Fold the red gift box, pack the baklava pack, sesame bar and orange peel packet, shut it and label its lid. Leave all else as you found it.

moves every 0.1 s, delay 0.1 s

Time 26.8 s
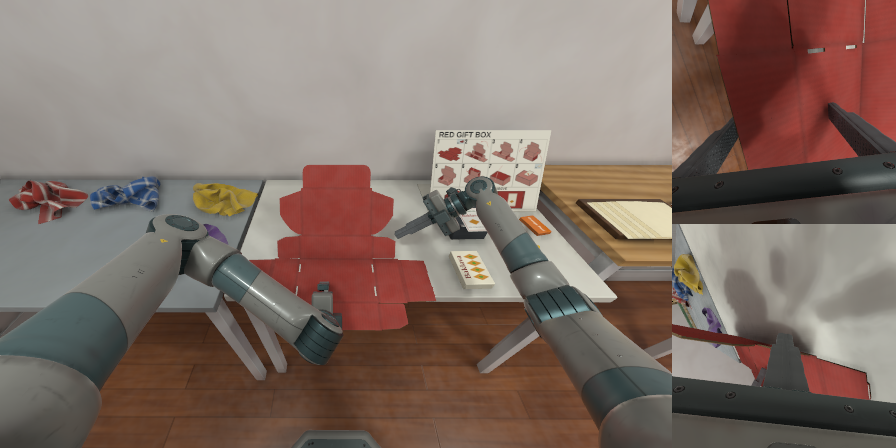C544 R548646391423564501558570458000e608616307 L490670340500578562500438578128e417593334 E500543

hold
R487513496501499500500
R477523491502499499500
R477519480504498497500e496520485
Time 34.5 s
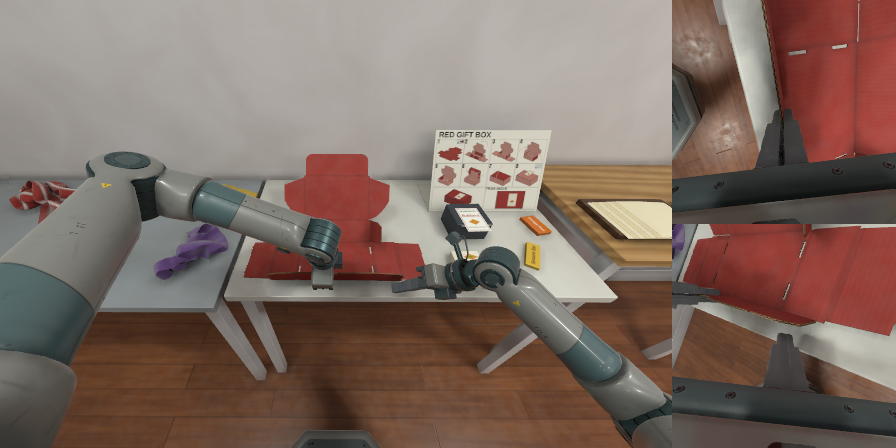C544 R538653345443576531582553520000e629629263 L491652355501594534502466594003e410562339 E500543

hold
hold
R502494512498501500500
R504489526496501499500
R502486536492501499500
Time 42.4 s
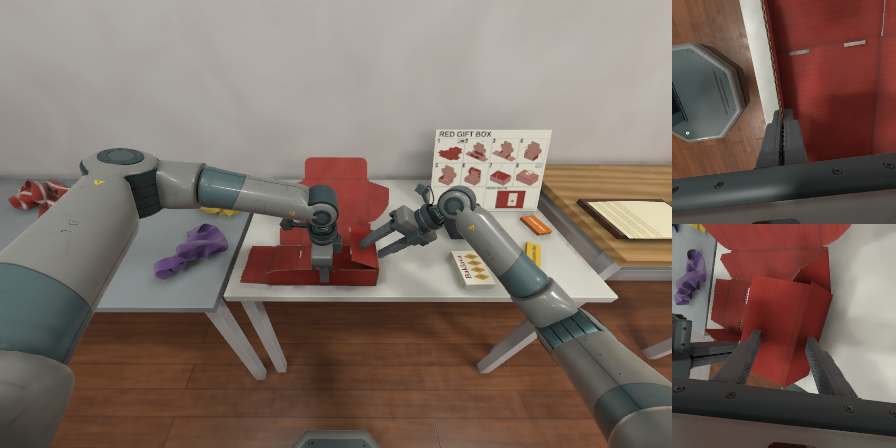C544 R523639369436576513577563508066e612622297 L490651353500600500502500600003e410560339 E500543

hold
hold
L499489500
L500464502
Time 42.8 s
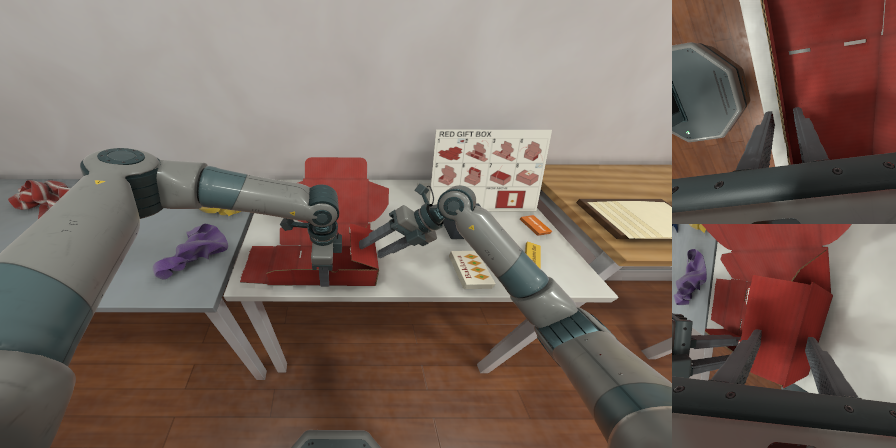C544 R523639369436576513577564508067e612622297 L490651353500600500502500600030e410560339 E500543

L502442512502501500540
L504437530505501500540
L506445549507500500540
L507456563509500500540
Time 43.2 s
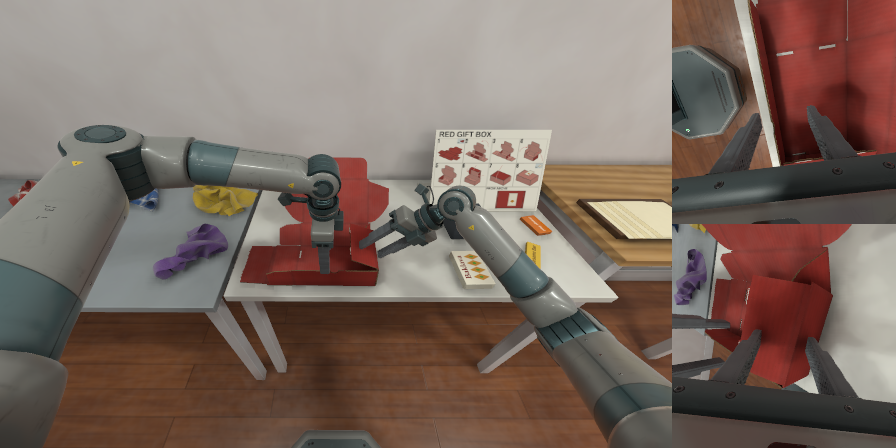C544 R523639369436576513577564508067e612622297 L491633359500600504503496600078e410551339 E500543

L507462570510500500532e520480503
L507464573511500500500e523481503
L508464574512500499500
L508464574512500499500
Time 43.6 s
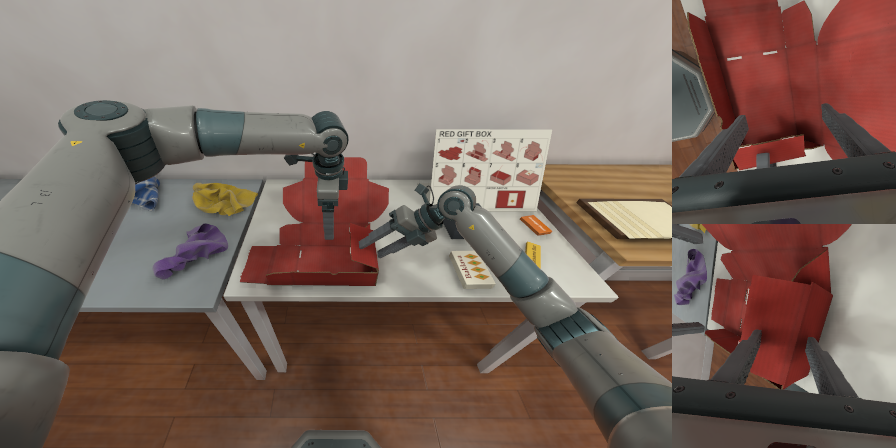C544 R523639369436576513577564508067e612622297 L494619384500599515502485599110e416543340 E500543

L507466574512500500500
L507467573512500500500
L506473571510500500500
L504484565508500500500
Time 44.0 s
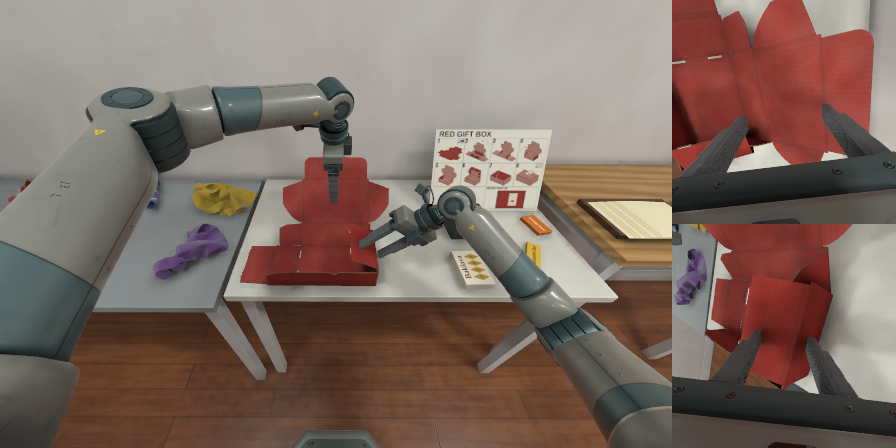C544 R523639369436576513577564508067e612622297 L498607410501596527502473596110e427539341 E500543

L502497558
L501516546
L499529530
L498523501499500500500
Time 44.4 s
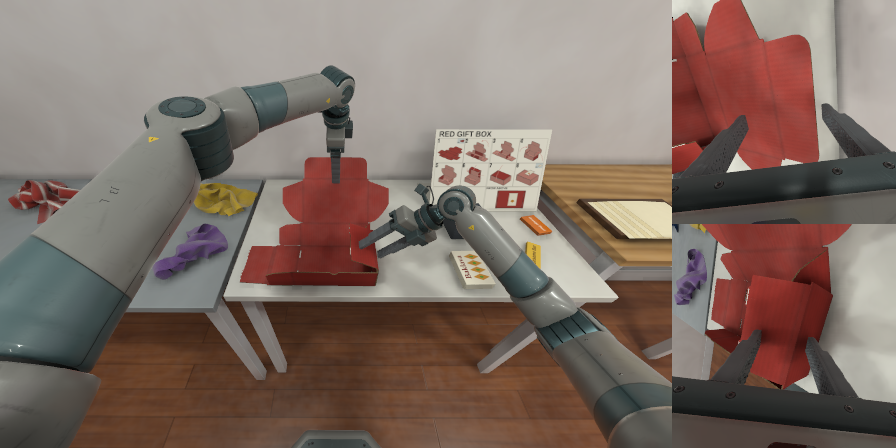C544 R523639369436576513577564508067e612622297 L499608430501595531502469595110e443542342 E500543

L497504474495500500500
L497484454493500500500
L498476446492500500500
L499476443492500500500
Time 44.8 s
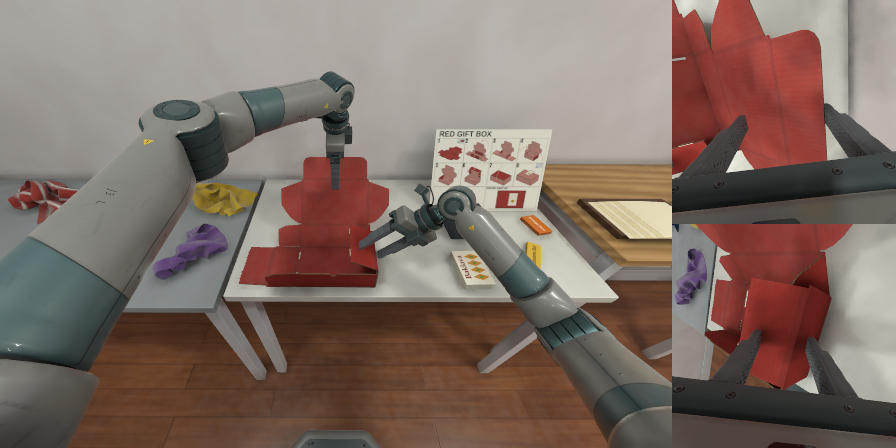C544 R523639369436576513577564508067e612622297 L499608422501596526502474596110e441543342 E500543

L499476442492500500500
L498478442493500500500
L498480441494500500500
L498484443495500500500
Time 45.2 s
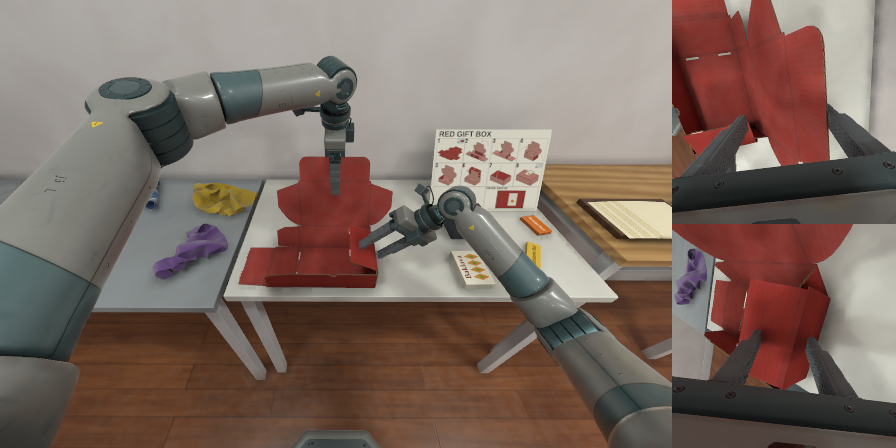C544 R523639369436576513577564508067e612622297 L498600402501598519502481598110e429536341 E500543

L498487444495500500500e481487495
L498491448495500500500e484489495
L499494452
L499497456496500500500
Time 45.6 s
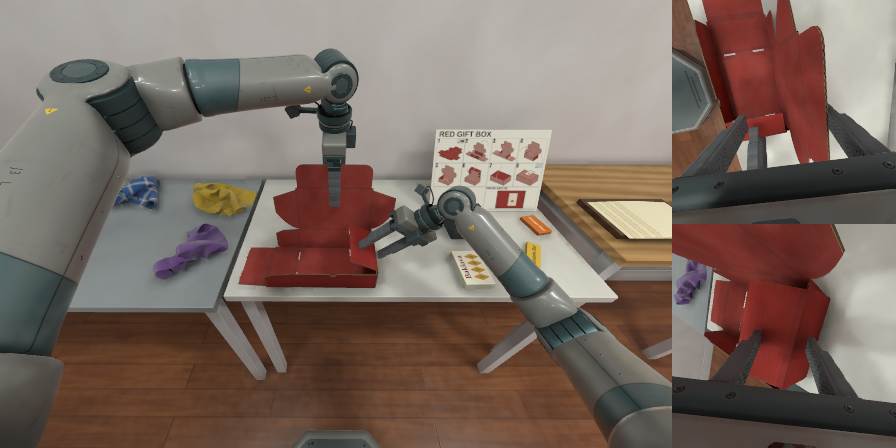C544 R523639369436576513577564508067e612622297 L498596383500599514502486599110e420530339 E500543

L499498460496500500500
L499499473
L499499486
L499499495
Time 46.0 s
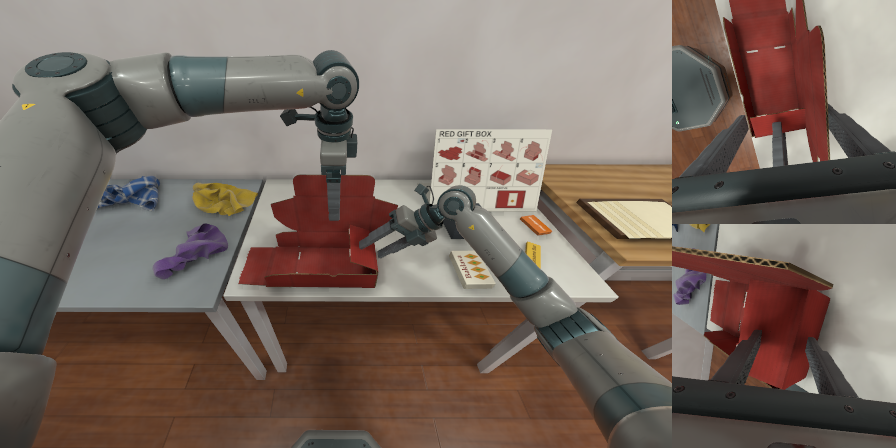C544 R523639369436576513577564508067e612622297 L498595371500599511502489599110e416528338 E500543

hold
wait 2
R496503499500501498500
R493506500500502496500
R492510500500502494500
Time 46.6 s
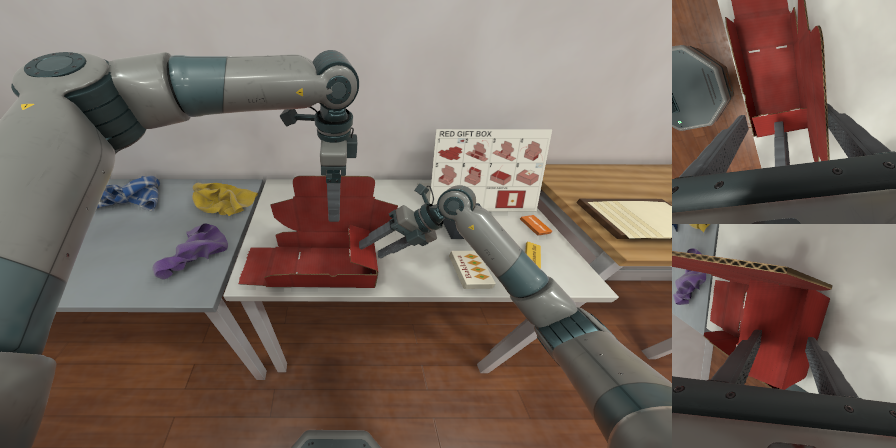C544 R523639369436576513577563508067e612622297 L497595370500599510502490599110e416528337 E500543

R494511500500502492500
R496512499500502487500
R497511499500502483500
R498511500500503480500
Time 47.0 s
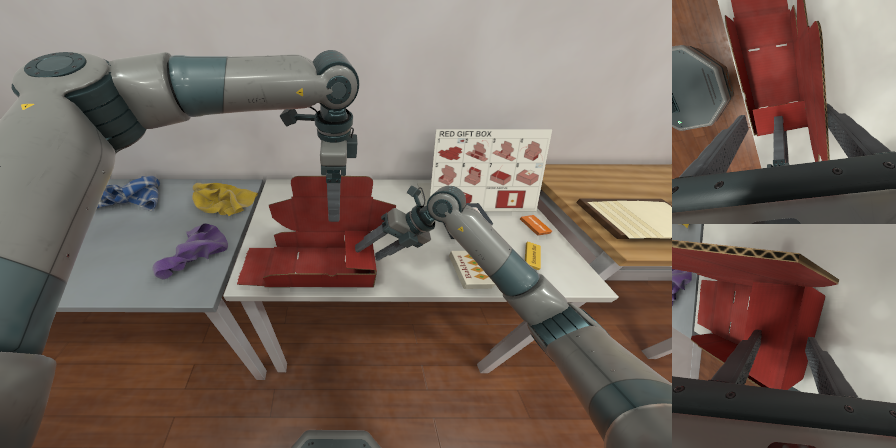C544 R521643369444582514583556506066e609622300 L497595370500599510502490599110e416528337 E500543

R500512500500503478497
R501513500500503478500
R503512500500503479493
R503512500500503483500
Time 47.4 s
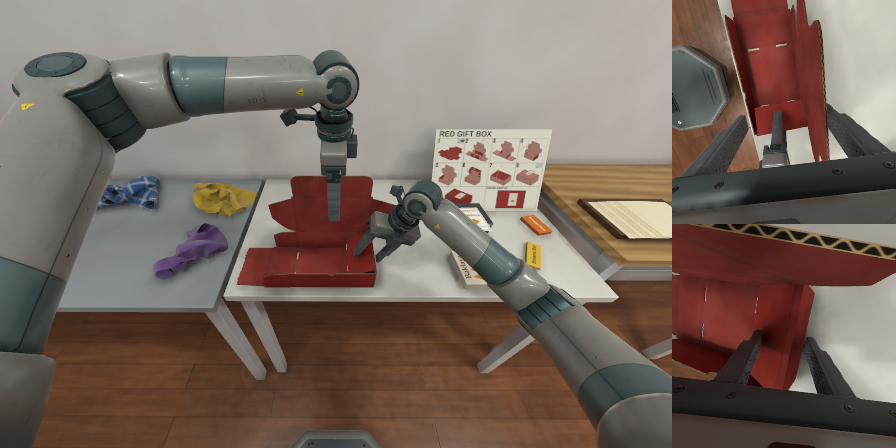C544 R521647369466593516594534503064e603617308 L498595370500599510502490599110e416528337 E500543

R502510500500502487491
R502510500499502489500
R502509500500501490492
R502509499500502490500e491490511
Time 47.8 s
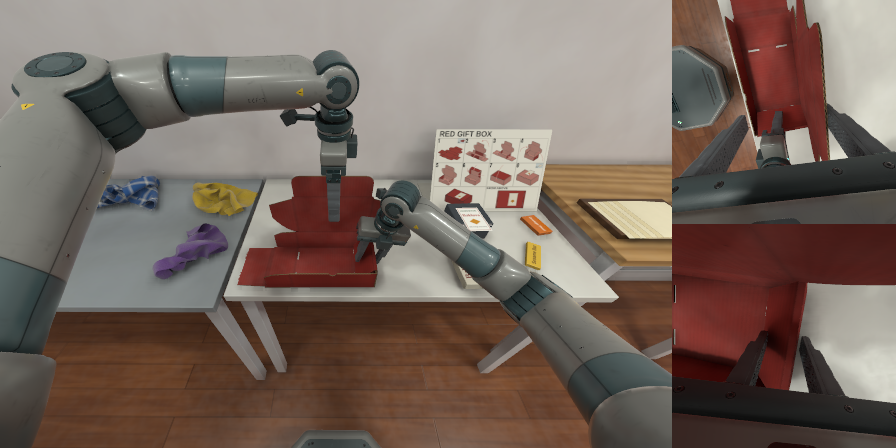C544 R522652370484597516599516500048e598615313 L497595370500599510502490599110e416528337 E500543

R501509499500501491500e493489511
R501509499500501491500e493488511
R502508499500501492496e493490510
R504505499e499489507
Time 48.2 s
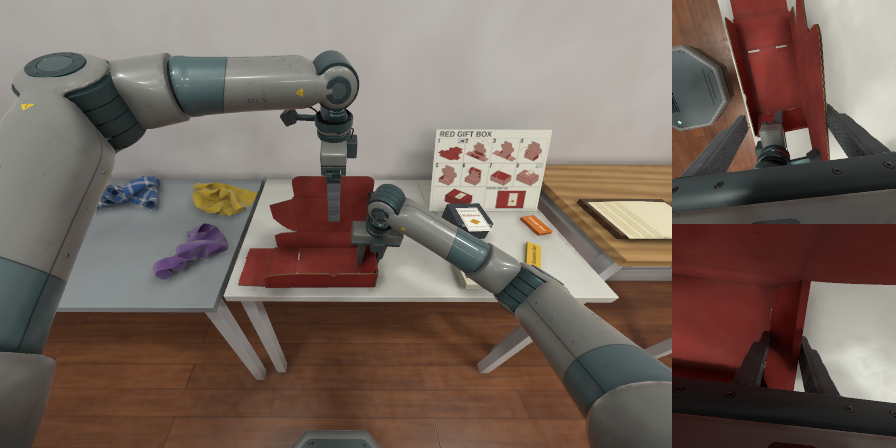C544 R522655370496599516600505498040e595611317 L498595370500599510502490599110e416528337 E500543

R506501499e505489505
R508498499e509488503
R509497499500500500464e510489502
Re506492502
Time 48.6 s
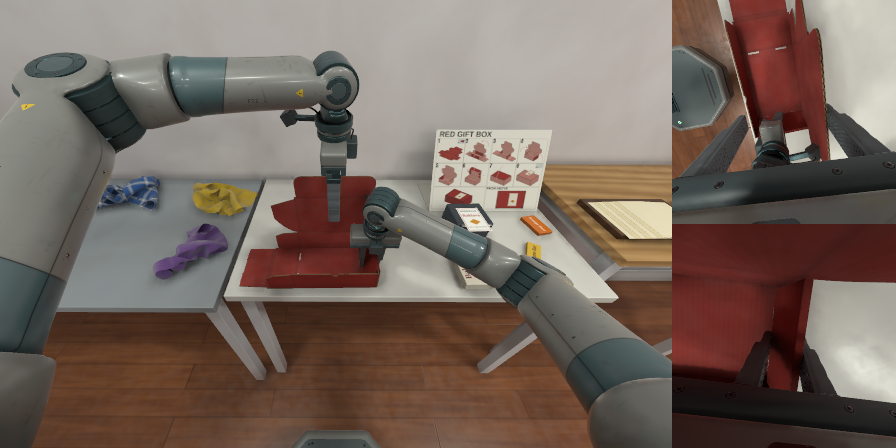C544 R524656369500599516600500497037e597608318 L498595370500599510502490599110e416528337 E500543

hold
hold
hold
hold
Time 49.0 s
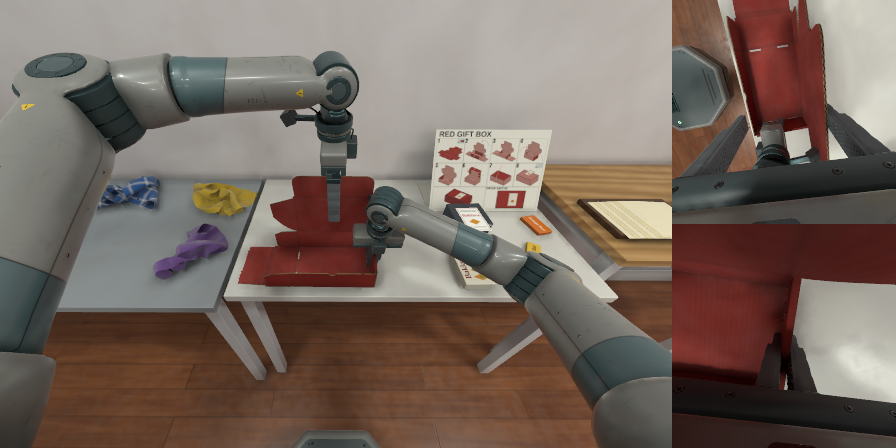C544 R526656369500599516600500498009e598606319 L497595370500599510502490599110e416528337 E500543

R500503499
R500507499
R500512499
R500515499
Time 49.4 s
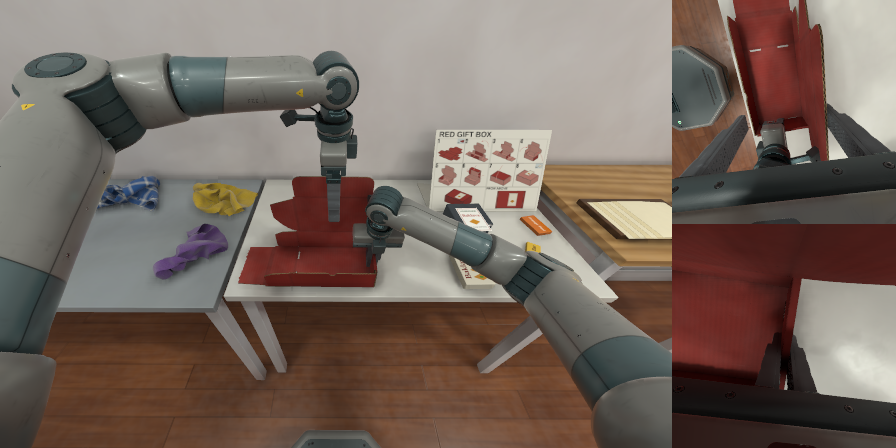C544 R526656370500599515600500497009e598606319 L497595370500599510502490599110e416528338 E500543

R500516499
hold
hold
hold
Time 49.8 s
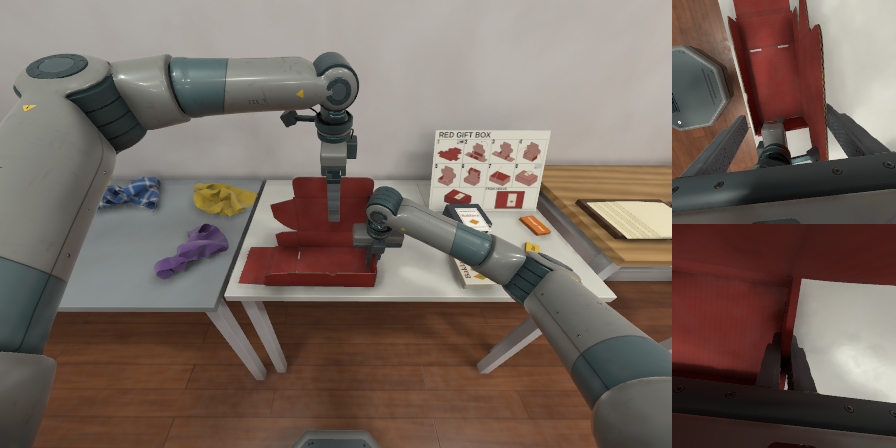C543 R526657371500599516600500497009e598606320 L498595371500599511502489599110e416529339 E500543

hold
R500519499
R500523499
hold
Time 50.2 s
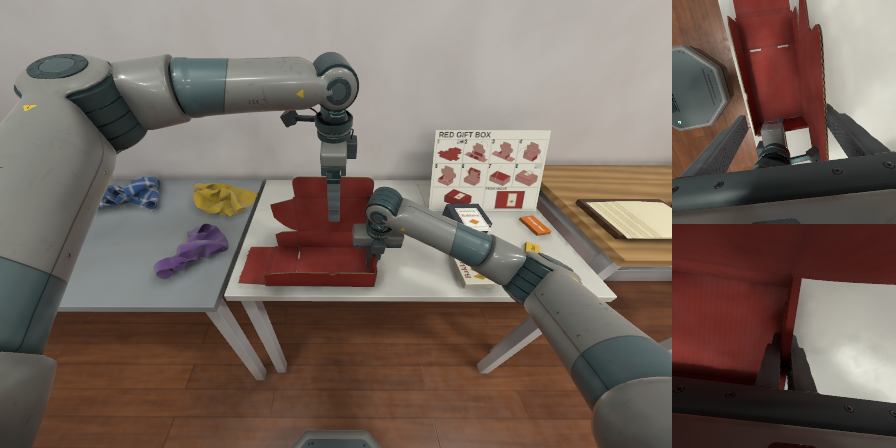C543 R526657371500599516600500498010e598606320 L498595371500599511502489599110e416529339 E500543

hold
R500517498
hold
hold
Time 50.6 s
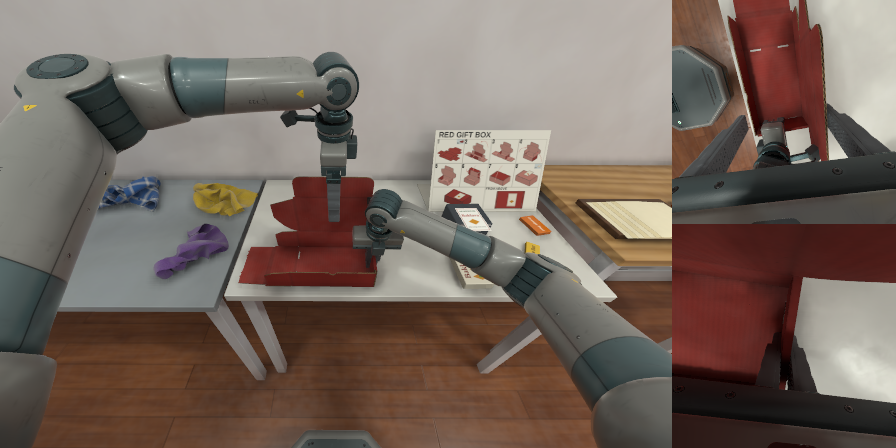C543 R526658371500599516600500497009e598607320 L498595371500599511502489599110e416529339 E500543

R500507498 L496473506500500499500
R500500500 L488450514500500498500
R500498509 L466448528499500493500
R500498519 L444468536498501488500
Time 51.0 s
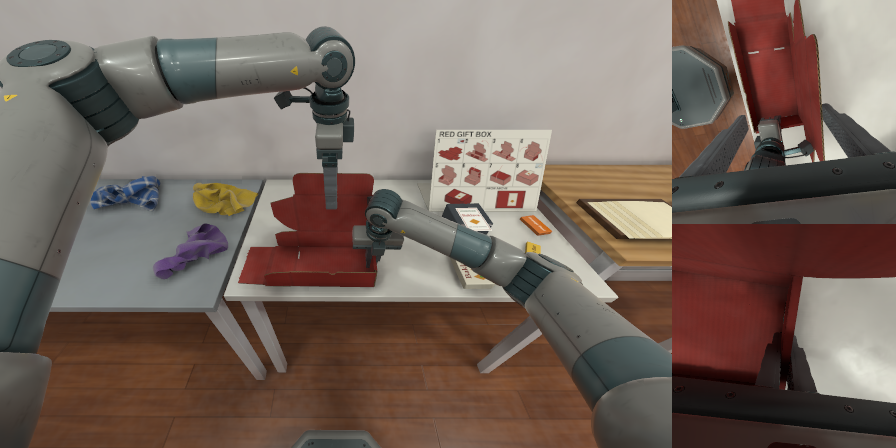C544 R526658370500599516600500498009e598606319 L495585374502599510502490599110e415525336 E500543

R500501517 L425489534498501483500
R498503509 L417502526498501482500
R499504501 L418511518499501481500e424535471
L424519516499501481500e434539470
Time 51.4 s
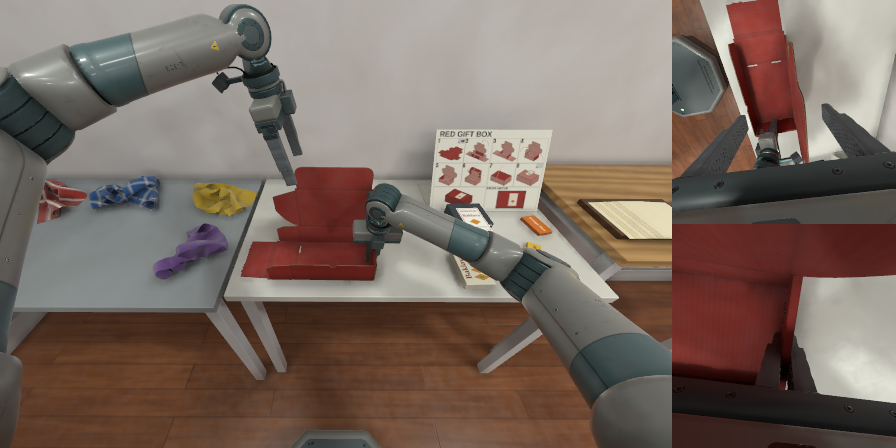C544 R526658376500599516600500497009e598605320 L470581385522597507502492600110e394530330 E500543

L435535518498501482500e448544473
L448552520498501482460
L465567519498500484460
L479575518498500486460
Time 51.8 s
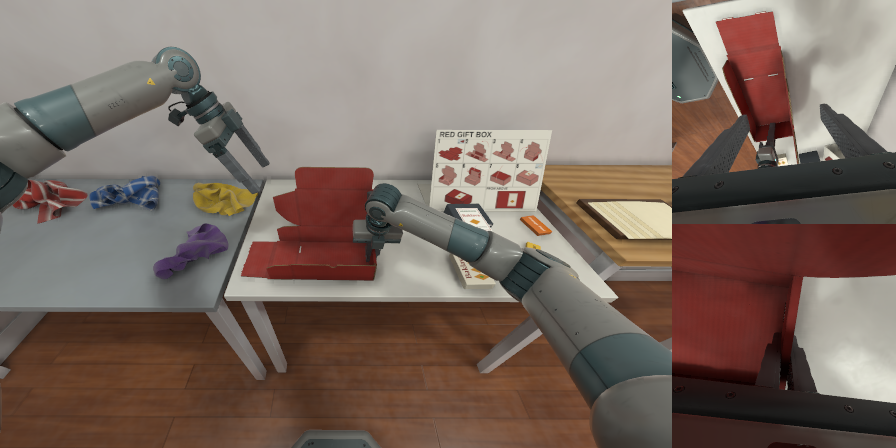C544 R526658376500599516600500497009e598605320 L448594392544590504502495600089e373545321 E500543

L489578516498500487460
L495577517499501487460
L505573517499501485464
L514568517498501484500
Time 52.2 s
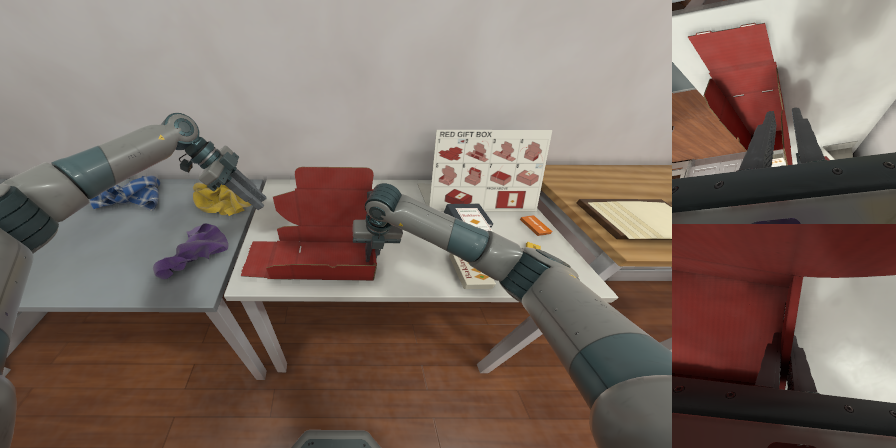C544 R526658376500599516600500497009e597605320 L443622399559581501502497600011e371565319 E500543

L525562516498501482500
L531553515498500482500
L525535510499500487500
hold
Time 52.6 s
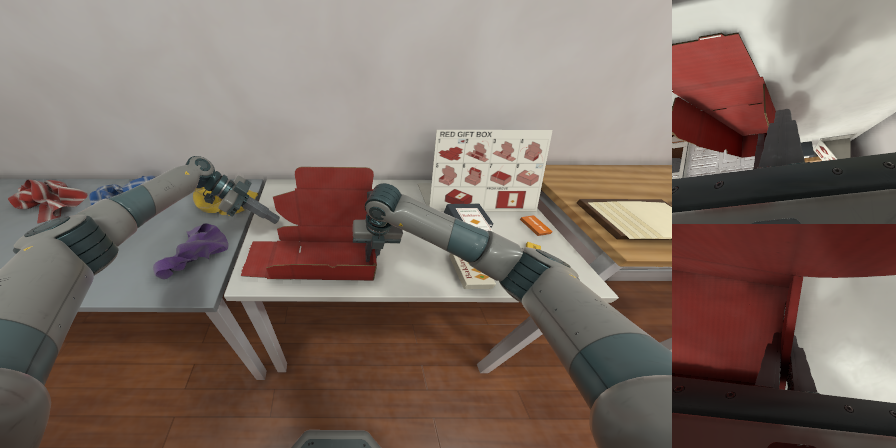C544 R526658376500599516600500497009e597604320 L451644404575566498503500600000e382583323 E500543

hold
hold
L500499499
L501500497501500501500
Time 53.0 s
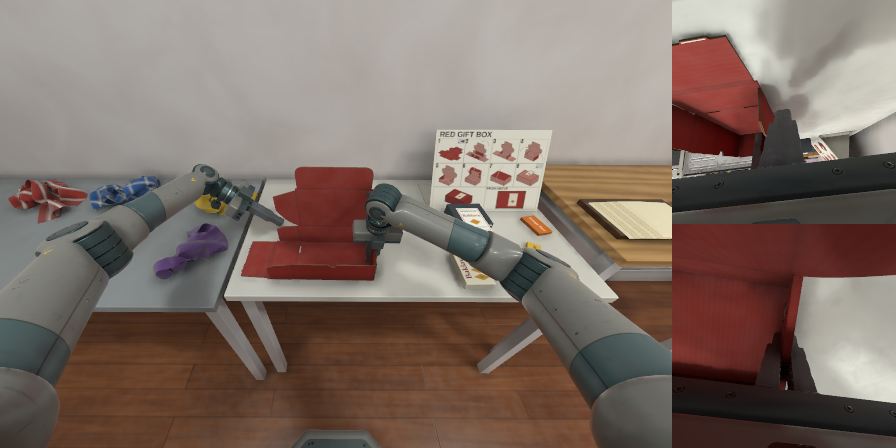C544 R526658376500599516600500497009e597605320 L453646405577564498503500600000e386587324 E500543

L505506486505504502500
L509511474510509503500e482503487
L509510468517514505500e476502484
L506505469521517506500
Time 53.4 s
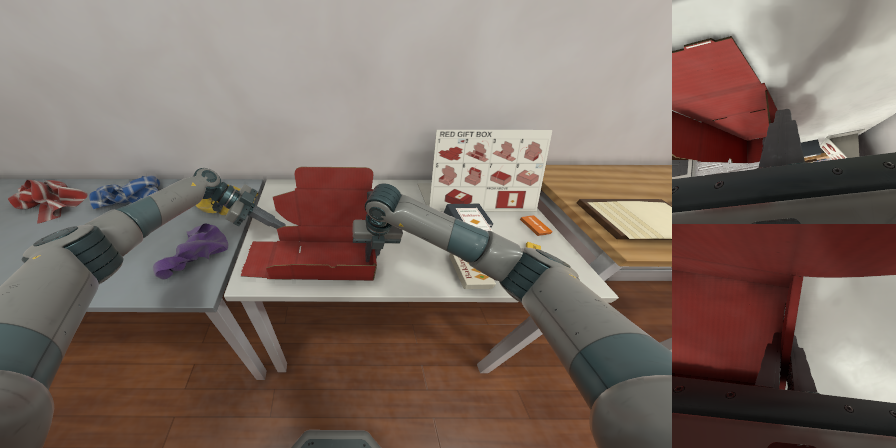C544 R526658376500599516600500497009e597605320 L455649400575566498509492599000e382588321 E500543

L507501471524519507500
L510500473525520508500
L514499476525520508500
L517499479525521508500
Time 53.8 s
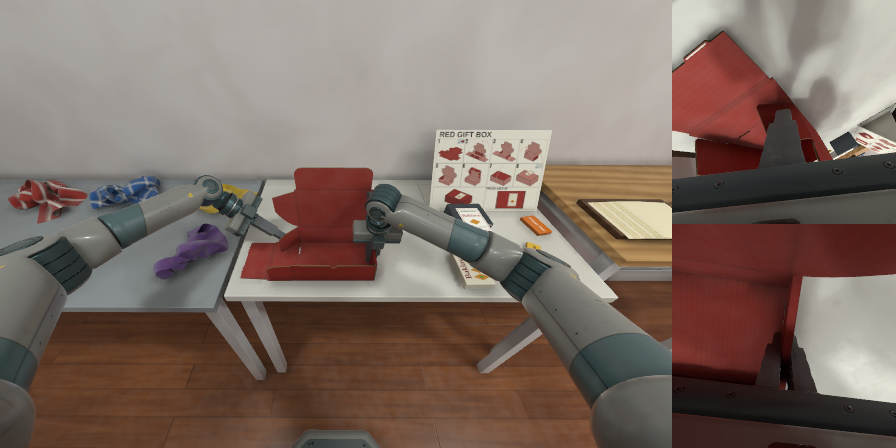C544 R526658376500599516600500498009e598605320 L458649390569573503533466588000e373587314 E500543

L520499483525521507500
L522499487525521507500
L524499491524520507500
L526499495524520508500
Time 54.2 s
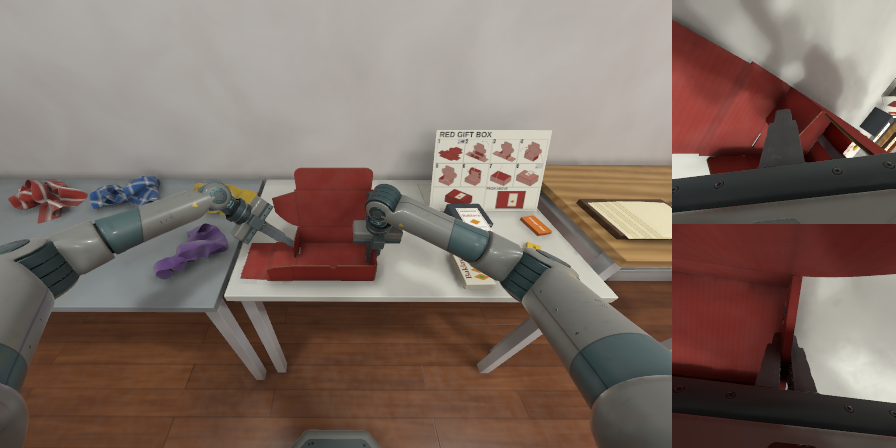C544 R526658376500599516600500498009e598605320 L464649385563577509556446562000e369587312 E500543

L526499500525520508500
L525499504525520507500
L522499507525520507500
L521499510525520507500
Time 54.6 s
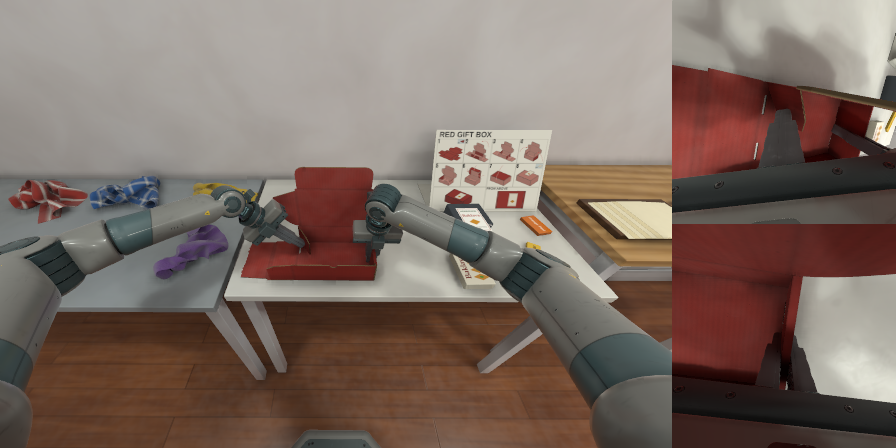C544 R526658376500599516600500497009e597605320 L473649385560578518573438528000e371587314 E500543

L520499515525520508500e513501510
L518499517524518507500e513501510
L512498513517513505500e510499508
L505498503
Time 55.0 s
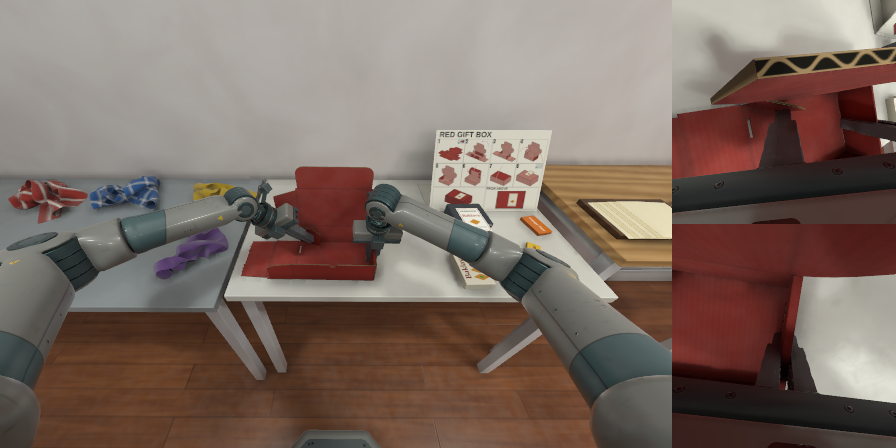C544 R526658376500599516600500497009e597605320 L479649390558576528581442491000e375587317 E500543

L500492480
L498484459499500500500
L490471453494501500500
L482461459489503501500
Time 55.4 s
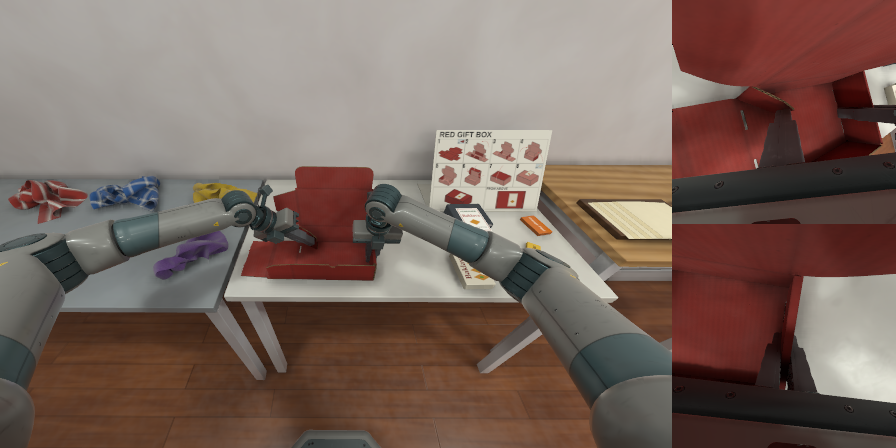C544 R526658376500599516600500497009e597605320 L479646382558576528581443486000e372586315 E500543

L469462467485504501500
L459471469483504501500
L450484469484504501500
L446495468487504500500
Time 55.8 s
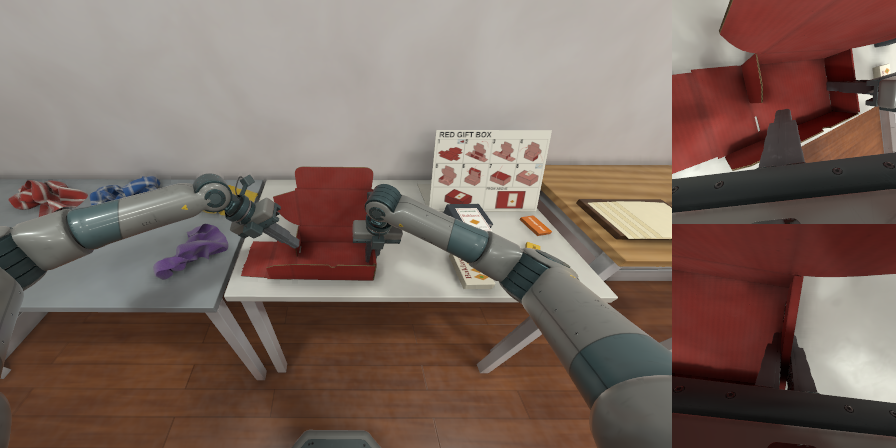C544 R526659376500599516600500497009e597605320 L468635371558581513582443492000e363578310 E500543

L447505465489503500500
L453513462490503500500
L474525461493502501500e483503476
L496535466e492509486
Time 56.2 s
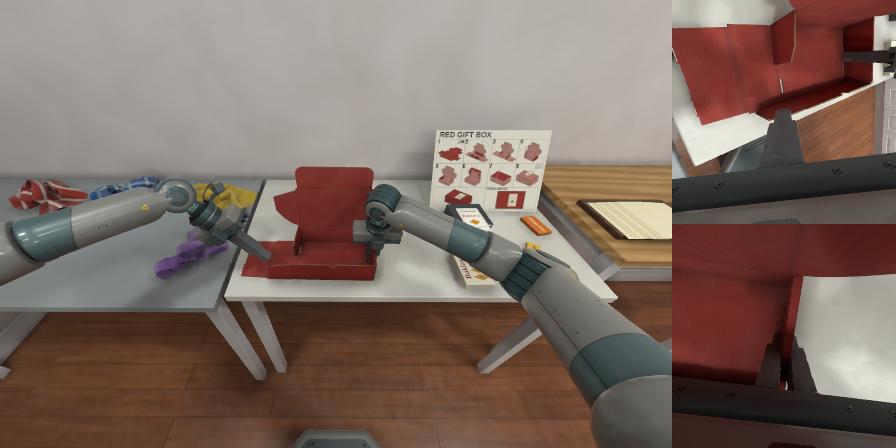C544 R526659376500599516600500497009e598605320 L450637359558581500581442497000e353576298 E500543

L513536485
L519528508
L518515528500500501500
L515505535500500502500
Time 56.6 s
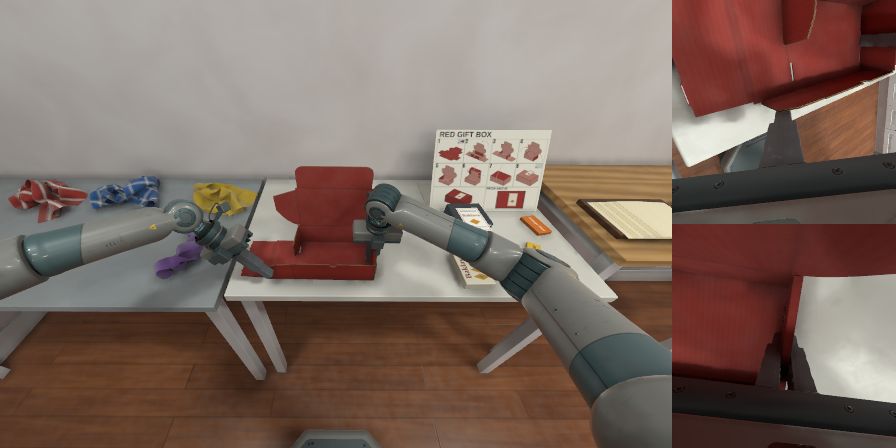C544 R526658376500599516600500497009e598605321 L453648355557582498582443497000e353579297 E500543

L517498535
L524496531500500502500
L532496523
L537496515501499502500
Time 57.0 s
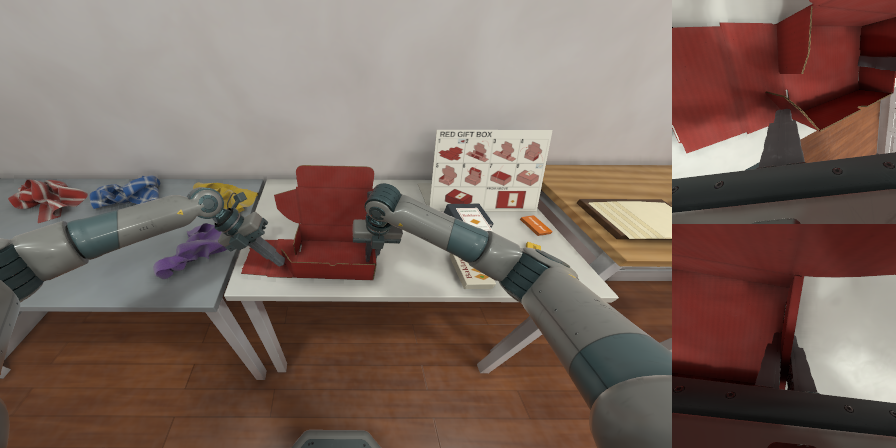C544 R526658376501599516600500496009e597605320 L460649367556583497583444497000e362581307 E500543

L539498504
L539499494501500502500e521500518
L536500483e515499513
L530501476
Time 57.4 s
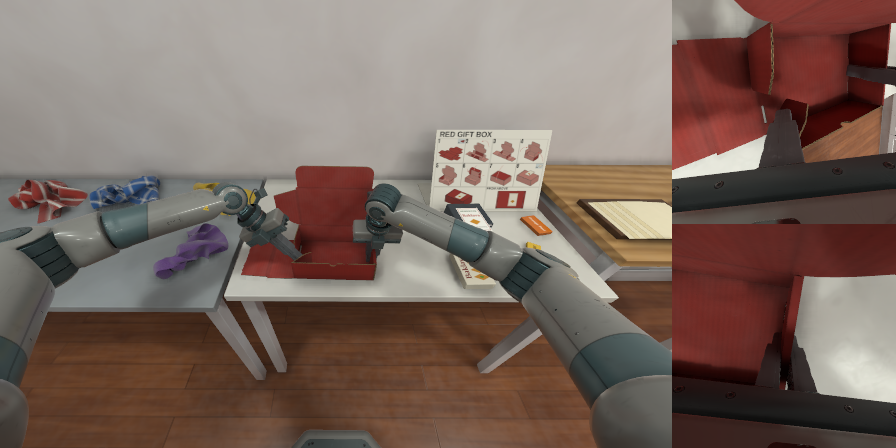C544 R526658376501599516600500497009e597605320 L473648368554584498584446497000e371582315 E500543

L519501479500500501500
L505500490
L484499509
L464498521500500500500
